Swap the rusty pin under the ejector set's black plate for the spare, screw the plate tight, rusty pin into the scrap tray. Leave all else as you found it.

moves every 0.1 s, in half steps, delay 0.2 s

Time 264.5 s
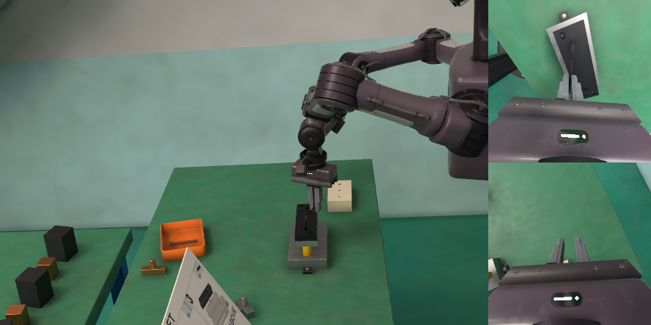C524 R529729784449583522540500592021e629666805 L525736690499600501415499552004e539630624

L526502471497534498500e495512485
L525502469498536496500
L523502468497536498500
L522502466497534498500
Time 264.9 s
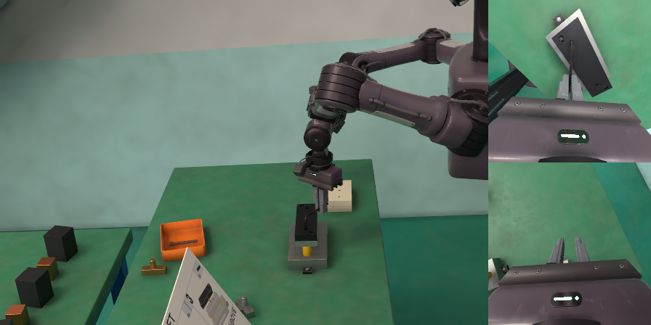C524 R529730784449583522540500592021e629666805 L528736688498600501431498572004e539630621

L520502465495534497500e499506487
L519502463495534497500e496514483
L516502460495534497500e498510484
L514502459495536497500
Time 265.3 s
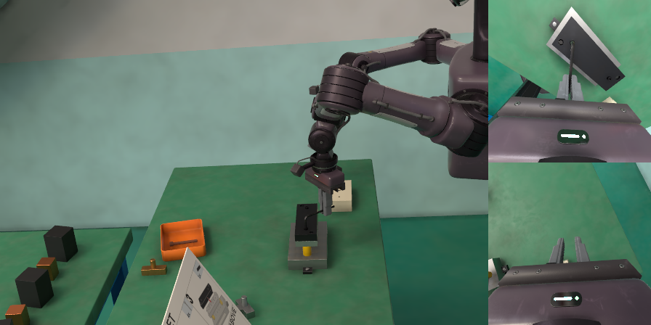C524 R529730784449583522540500592021e629666805 L530736684499600502452498588004e539630617

L511502457494534498500e499508483
L509502456496534500500e498516482
L508502455496534500500e499510483
L505504456494532498500
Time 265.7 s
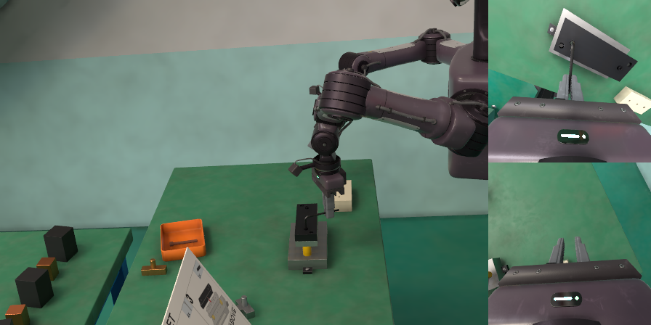C524 R529730784449583522540500592021e629666805 L532736680499600502477498597004e540632611

L503504462493520500500
hold
hold
L503502473494500498500
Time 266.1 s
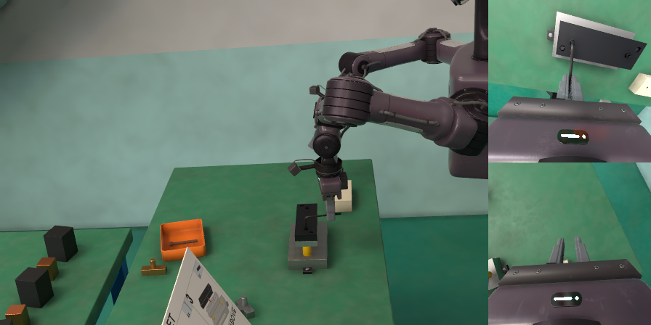C524 R530729784449583522540500592021e629666805 L532736677499600503498497600004e540633607

hold
hold
L503502481494498498500
L501502487494496498500
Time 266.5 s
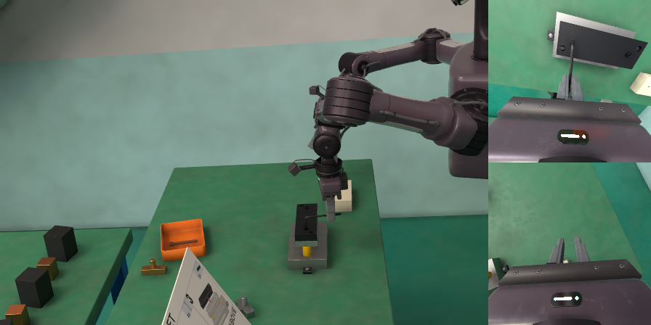C524 R529730784449583522540500592021e629666805 L532736677500600503499497600004e540633607

L503502492496492500500
L503502499496488500500
L501502503496486500500
L501502506498486499500
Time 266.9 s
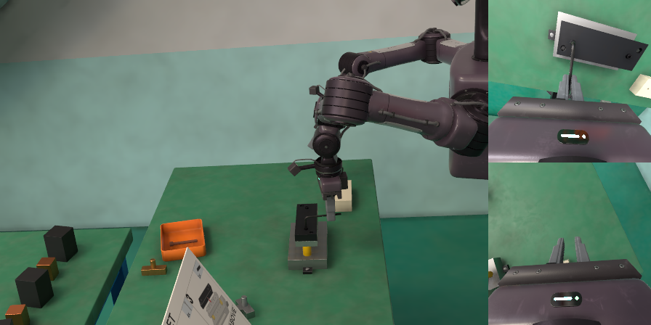C524 R529729784449583522540500592021e629666805 L533736677500600501495499600004e540633609

L501500503
L501498498
L501494498
L501494498500498500500
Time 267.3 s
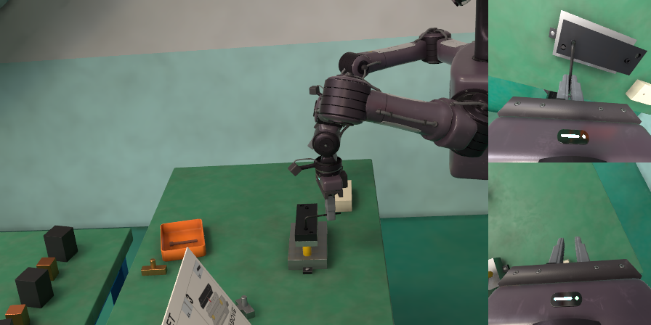C524 R529729784449583522540500592021e629666805 L533736678500600500489500599004e539633611

L501494498
L501494498
hold
hold
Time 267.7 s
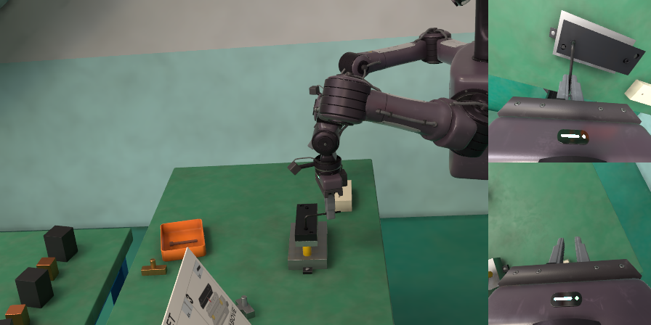C524 R529729784449583523540500592021e629666805 L532735678500600500488500599004e539633611

hold
L502488497
L503478499
L508472517500502500500
L513472539500506500500
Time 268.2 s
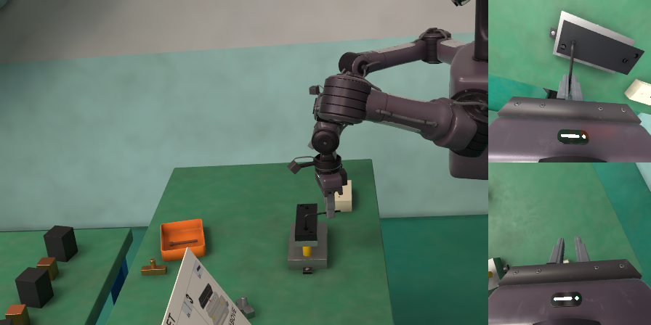C524 R529729784449583523540500592021e629666805 L532734678500600500488500599004e539632611

L519480567500508500500e497486567
L524490587500510500500e497490589
L524500587500510500500e497500589
L520506575502508501500
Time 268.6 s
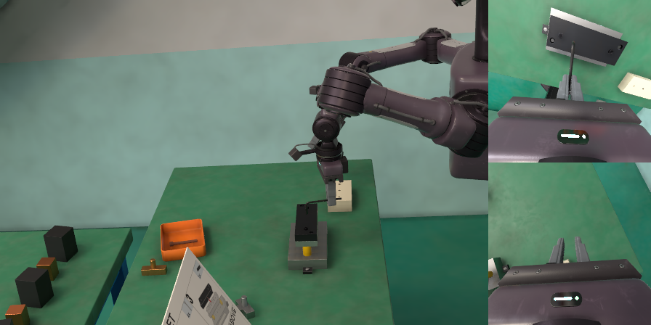C524 R529729784449583523540499592021e629666805 L535729687500600500492500600004e539629619

L512518551502506501500
L506524528
L503516509
hold
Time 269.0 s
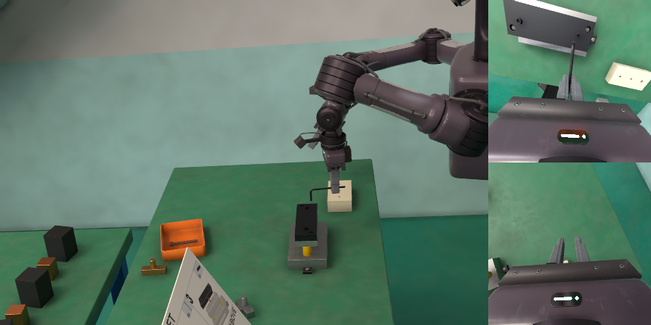C524 R529729784449583522540500592021e629666805 L539731704500600499498501600004e539630635

hold
hold
L494502498
L487504499
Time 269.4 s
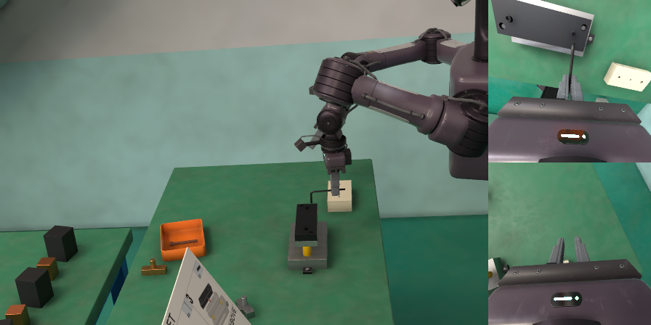C524 R529729784449583523540500592021e629666805 L539733705500600500498500600004e539631637

L488506497
L488506497
R502498497 L492506497
L499506497
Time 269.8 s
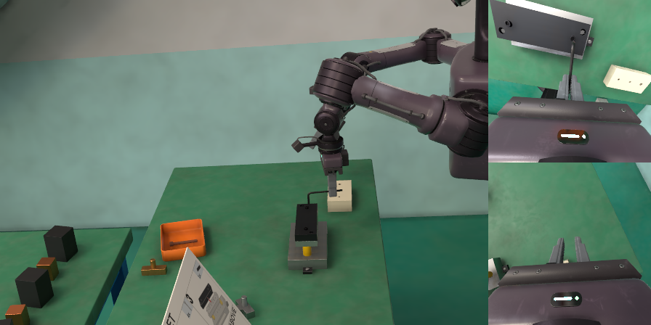C524 R529729784449583522540500592021e629666805 L537734706500600500498500600004e538632638

L499502497500500500500
L499500497
hold
L503500495
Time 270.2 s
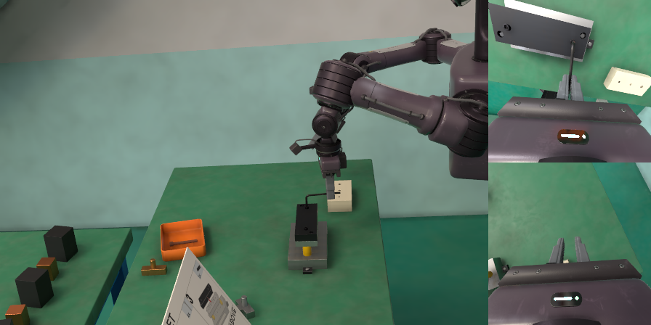C524 R529729784449583523540500592021e629666805 L535735705500600500498500600004e538633638

hold
L504500498
L503500499
L502500501
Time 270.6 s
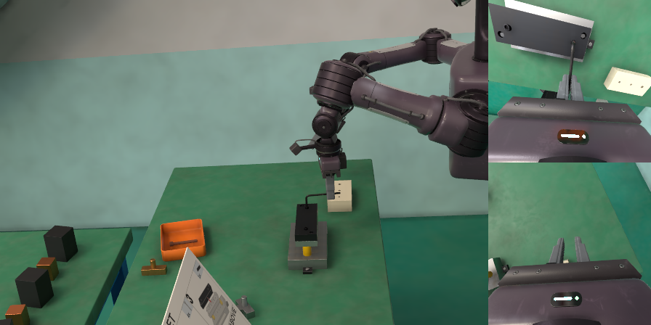C524 R529729784449583523540500592021e629666805 L535735705500600500498500600004e538633638

hold
L499500497
hold
L500502496
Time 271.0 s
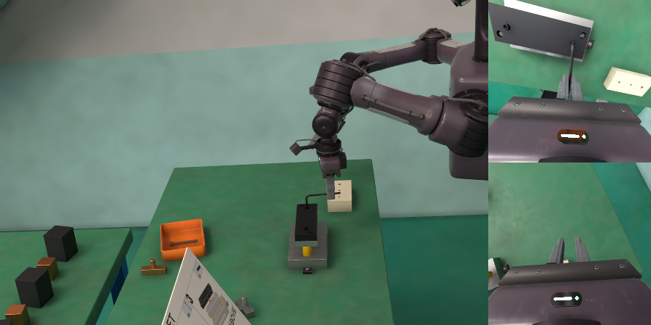C524 R529729784449583522540500592021e629666805 L535736706500600500498500600004e538633638

hold
L502502494
L502502497
L504500498
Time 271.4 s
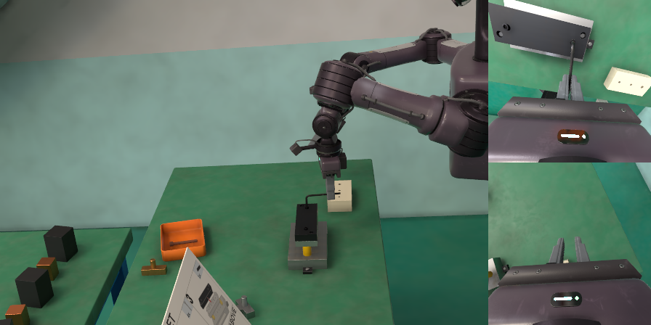C524 R530729784449583523540500592021e629666805 L535736705500600500498500600004e538633638

L503498499
L502500501
L501500498
hold
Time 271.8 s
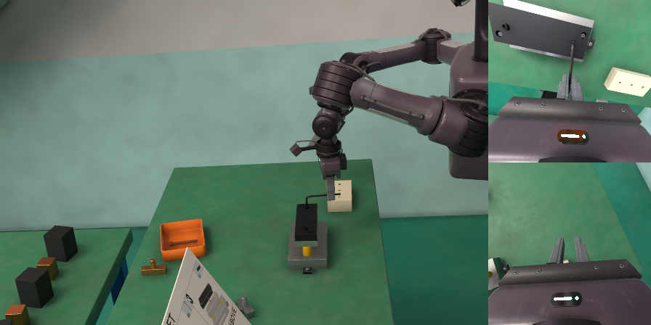C524 R529729784449583523540500592021e629666805 L535736705500600500498500600004e538634638

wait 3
L500500496
hold
hold
L500500486500516500500
L499500476500530500500
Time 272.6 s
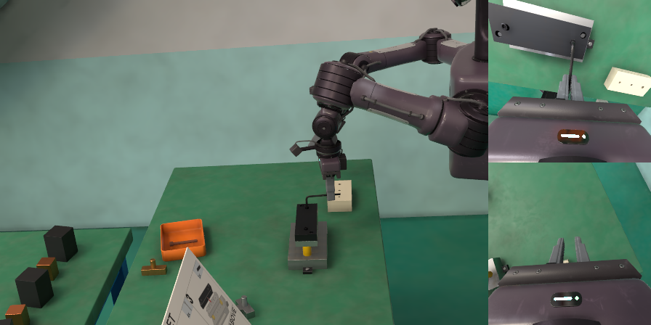C524 R530729784449583523540500592021e629666805 L535736705500600500498500600004e538634638

L497500475500534500500
L496500473500536500500e505486492
L493500474500536500500
L491500473497536501500
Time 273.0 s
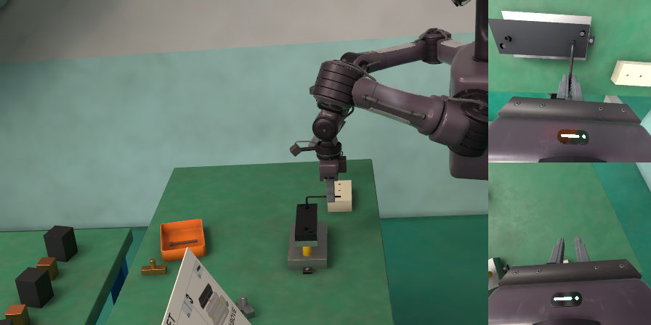C524 R530729784449583522540500592021e629666805 L535736702500600500517500599004e538632635

L489500474499536502500
L489500476499534502500
L491500480499522502500
hold
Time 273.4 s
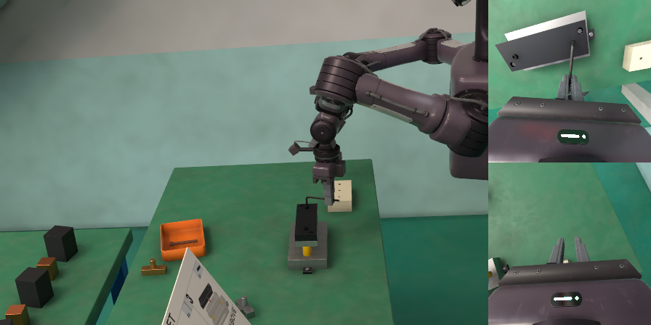C524 R530729784449583522540500592021e629666805 L534736698501600501543499590004e539629632

hold
hold
L493500486499514502500
L485500479499528502500
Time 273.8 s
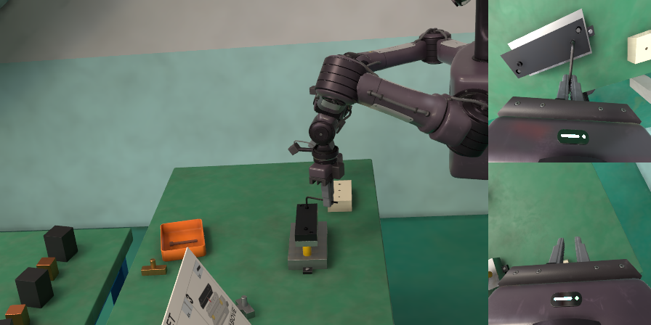C524 R530729784449583522540500592021e629666805 L533736697501600501552499586004e539629631

L482502476499534502500
L482502476499534502500
L479502477499534502500e497508491
L478502479498534503500e494512491
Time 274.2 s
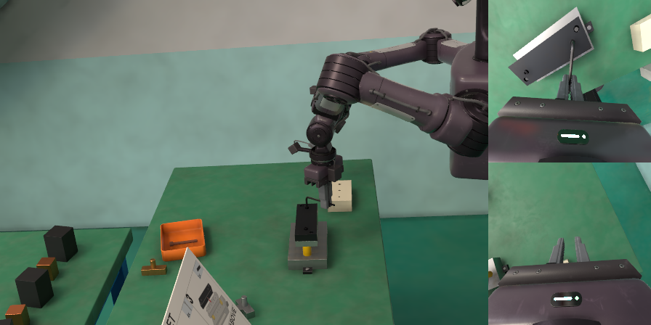C524 R530729784449583522540500592021e629666805 L531736694501600501568499573004e540628629

L475502479498534503500e494510494
L474502481499534502500e493514493
L473502483501534503500e496510495
L472502484500534504500e497508498
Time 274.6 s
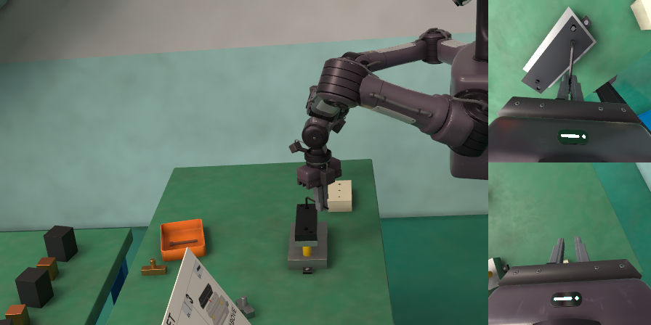C524 R530729784449583522540500592021e629666805 L528736691501600500585499553004e539629626

L469502485500534504500e495512497
L467502488499534502500e496508502
L466502490501534503500e498502506
L467502493500534504500e497506505
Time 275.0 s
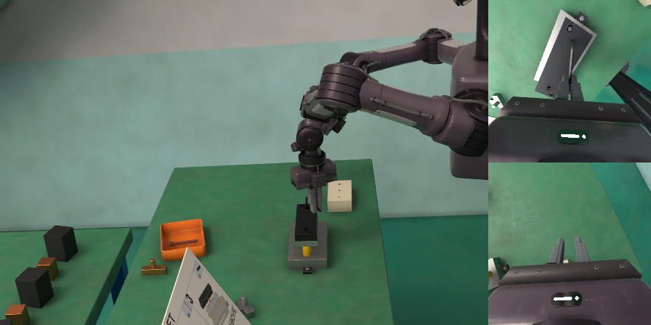C524 R530729784449583522540500592021e629666805 L524736689502600500596498528004e538631624

L466502494500534504500e495514504
L464502496500534504500
L463502498500534504500
L463502502501534506500e497506512
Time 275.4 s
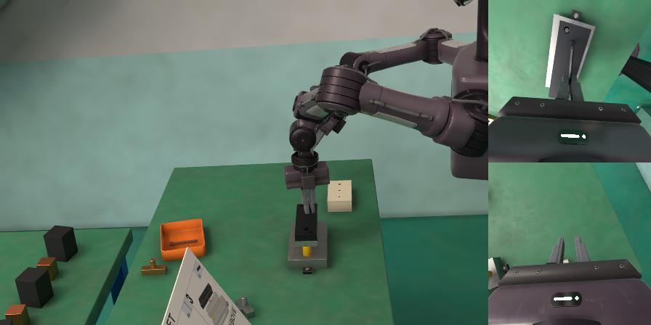C524 R530729784449583523540500592021e629667805 L519736689502600500600498502004e538633624

L462502504501534506500e493514510
L462502507501534506500e496510514
L463502509501534506500
L464502512501534506500e498506518
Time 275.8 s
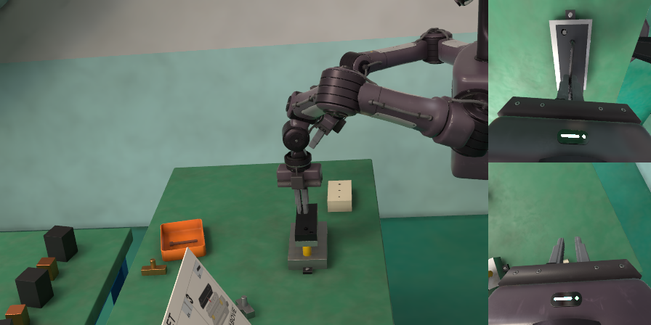C524 R530729784449583523540500592021e629667805 L515736689502600499597498476004e537634626

L464502515502534504500e496512514
L466502516504532505500e497508515
L470502514503520507500e500504512
hold
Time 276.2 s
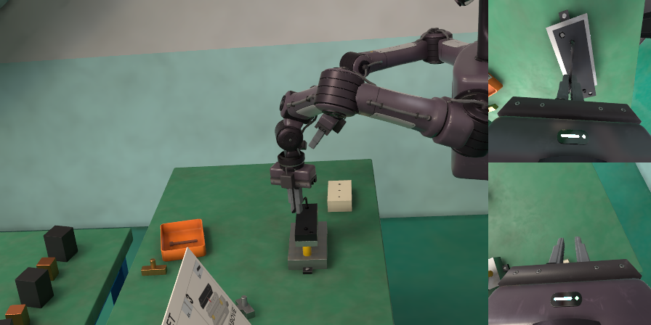C524 R530729784449583523540500592021e628667805 L511736691503600498586497450004e537635630

hold
hold
L487502506504498505500
L492502502504496505500
L498502499502492504500
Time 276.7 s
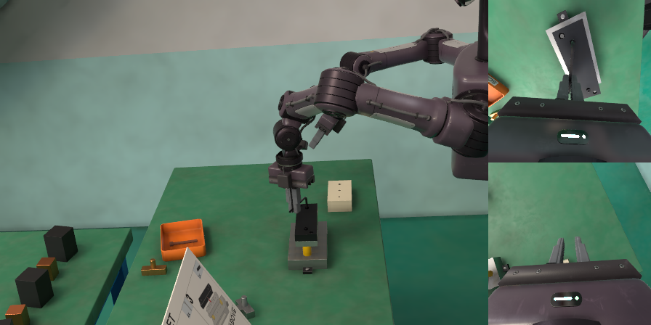C524 R530729784449583523540500592021e629667805 L510736691502600498585497447004e537635631

L503502495502488504500
L506502494502486504500
L509500494501488503500
L508498495500492500500
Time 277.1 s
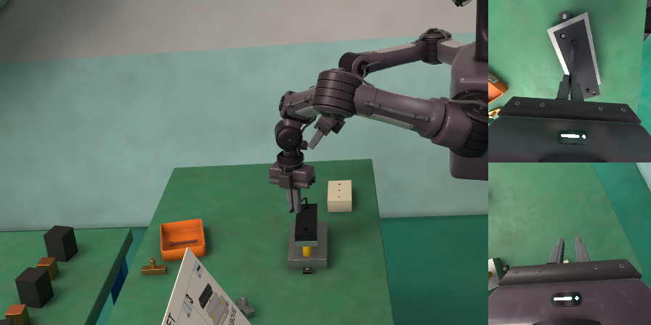C524 R529730784449583522540500592021e629667805 L511736691501600500587499451004e536635628

L505496496
L502494497
L501492498
L502492497
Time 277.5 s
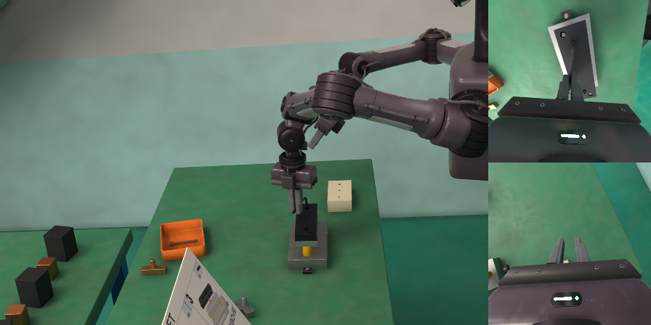C524 R529729784449583523540500592021e629667805 L512736690500600500590500456004e536635626

hold
hold
L501498498
hold
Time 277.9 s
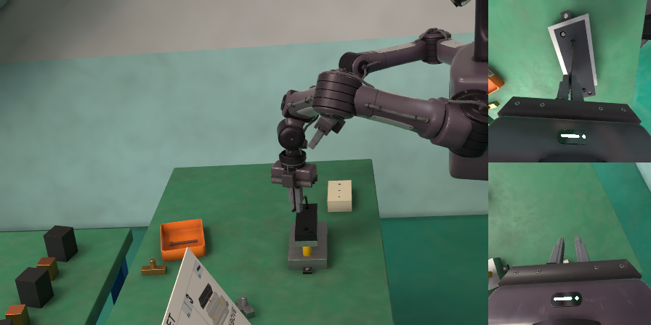C524 R529729784449583523540500592021e629667805 L512735690500600500590500456004e537635626

hold
hold
hold
L503498499
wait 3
R501494491495492497506 L502494497
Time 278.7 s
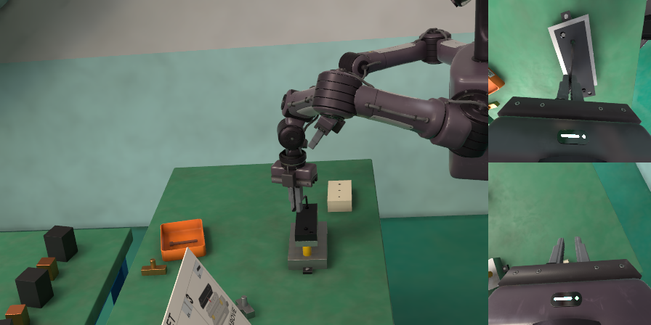C524 R529729784449583523540500592021e629667805 L512735690500600500590500456004e537635626

R503488485491484492500 L504488498
R504484479488478490500 L503476502501500503500
R505484474486472489500 L503466509504502505500
R505480474484470487500 L509472527510506511500
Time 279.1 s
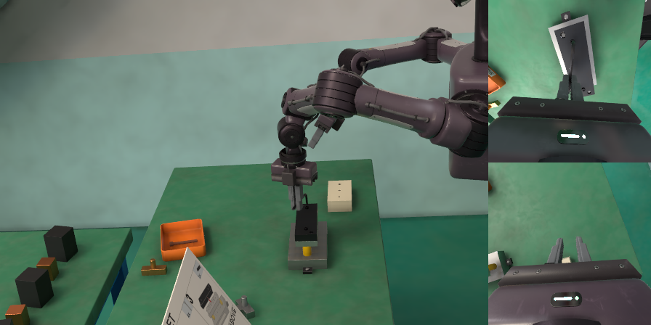C524 R529728782451586514532502595027e629666806 L512733691500600500590500456004e537634626

R505480474484470487500 L512482548516510520500
R505480474484470487500 L516488560518512524500
R505480474483470489500 L515490565520514525500
R505480474482470491500e479484496 L515490565521514526500
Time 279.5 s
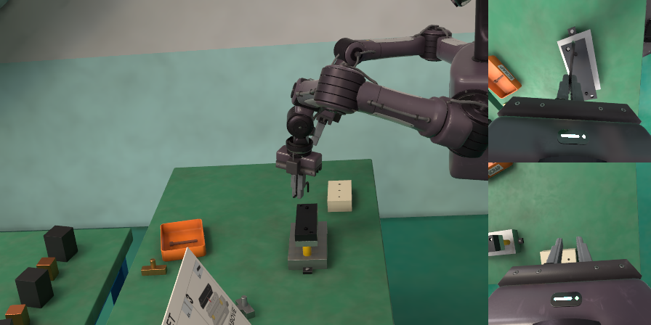C524 R530724777459591494510512599027e629664805 L514728699489599509587514452004e538631625

R505480474482470491500e477470495 L518490564521514526500
R504478472481470492500e476470494 L518488564521514526500
R506478473480470494500e475470491 L516488563521514526500
R505478474480470494500e472464489 L518488564521514526500
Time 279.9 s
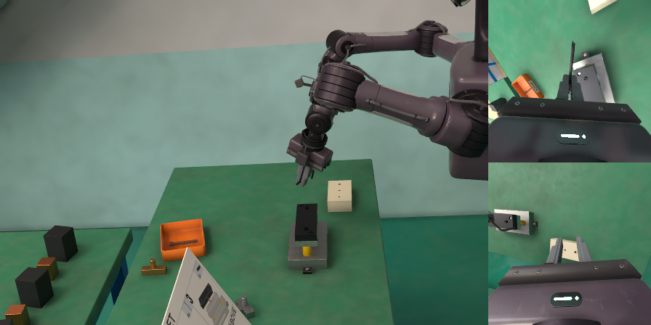C524 R531720771470591472489525596027e625660805 L517726714472592526576538447004e538631627

R506478476480470494500e468466487 L518488564521514526500
R506476476479470496500e466466483 L518486564521514526500
R505476474479472499500e468472484 L516484563521514526500
R505476474479472499500e463476481 L519486562521514526500
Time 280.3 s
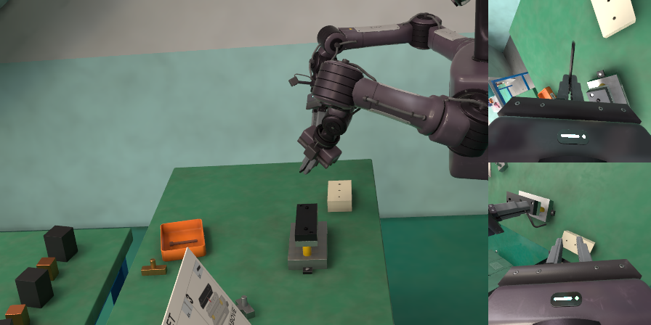C524 R532715765484585450466543584027e619651802 L521723731457578545558563448004e538632635

R507476474478472498500e459470476 L520486561521512523500
R507480478481478500500e466470475 L517488551517510521500
R504484483486484500500e469478478 L513490539514510516500
R504490491491490499500 L509492520508506510500
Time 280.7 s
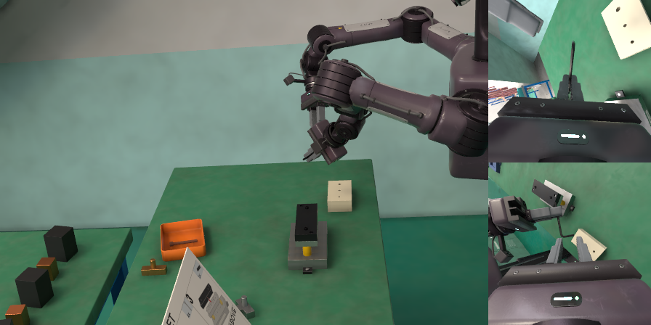C524 R533710761495577436452554569027e614646798 L524721744450563559542577453004e538634641

hold
hold
hold
hold
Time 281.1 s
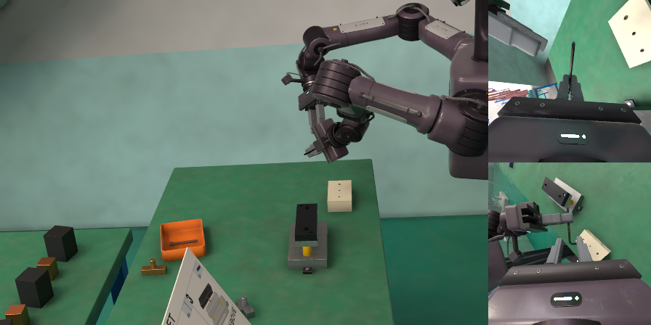C524 R533709760500573432448558563027e610643796 L525720748448557563536582455004e539635644

hold
R503500495
hold
R503498495
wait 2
R502514482498502499500
